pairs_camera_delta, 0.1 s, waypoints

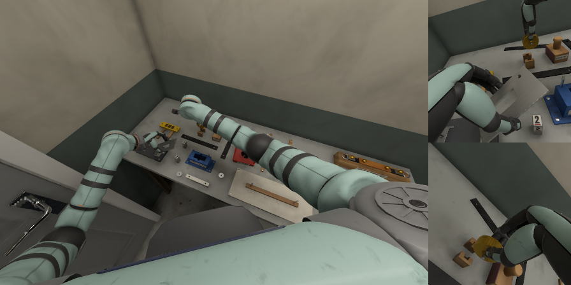R -70 -108 725, -5 56 83, 39 -75 53, 10, tips 13 27 104, 16 50 105, 3 50 105. L -220 14 642, 49 52 70, -4 82 -58, 51, tips 12 -7 104, 17 -71 105, 3 -71 105. Base. Head -12 53. Camera 644, 1 -58 -82

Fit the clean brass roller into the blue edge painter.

R: position x=-1 y=+39 z=-53 rotation rx=-0.5 ry=+0.1 rz=+0.0 grip=-10 thumb thumb_x=+3 thumb_y=+22 thumb_z=-9 index index_x=+1 index_y=-15 index_z=-7 middle middle_x=+1 middle_y=-6 middle_z=-3 | L: position x=+0 y=+0 z=+0 grip=-15 thumb thumb_x=+2 thumb_y=-19 thumb_z=-2 index index_x=+0 index_y=+12 index_z=-1 middle middle_x=+0 middle_y=+8 middle_z=-1 | base forward=+0 left=+0 turn_left=+0.0 | head pan=+0.2 tilt=-0.1
